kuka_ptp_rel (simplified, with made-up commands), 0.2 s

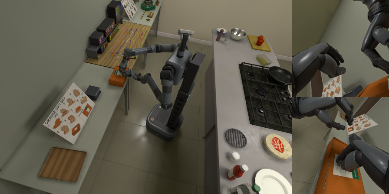R joints 64 17 -54 80 83 -62 -29, 551 172 949, 0 11 -99, -4 99 11, 0, tips 15 46 121, 24 51 124, 6 52 124, -13 52 121. L joints -22 18 -25 137 80 56 -97, 484 266 1027, 81 55 -21, -17 -12 -98, 14, tips 17 -32 124, 25 -62 124, 6 -62 125, -14 -62 121. Torso joints 658. Base. Camera -223 1222 2161, 26 -57 -78, -87 -49 7

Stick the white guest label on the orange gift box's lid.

R: PTP_REL {A1 1.46, A2 1.00, A3 1.72, A4 0.75, A5 1.17, A6 -2.02, A7 0.63}
R: GRIP(21.0)
R: SET_thumb({thumb_x -4.0, thumb_y -41.1, thumb_z 11.0})
R: SET_index({index_x 3.0, index_y 35.2, index_z 7.1})
R: SET_middle({middle_x 0.0, middle_y 23.5, middle_z 3.3})
R: SET_ring({ring_x -2.0, ring_y 21.4, ring_z 1.0})
L: PTP_REL {A1 -0.04, A2 0.00, A3 -0.16, A4 0.08, A5 -0.15, A6 0.07, A7 -0.06}
L: GRIP(41.9)
L: SET_thumb({thumb_x -0.1, thumb_y 11.3, thumb_z 0.0})
L: SET_index({index_x 0.1, index_y -11.4, index_z 0.0})
L: SET_middle({middle_x 0.0, middle_y -10.4, middle_z 0.0})
L: SET_ring({ring_x -0.1, ring_y -7.5, ring_z 0.0})
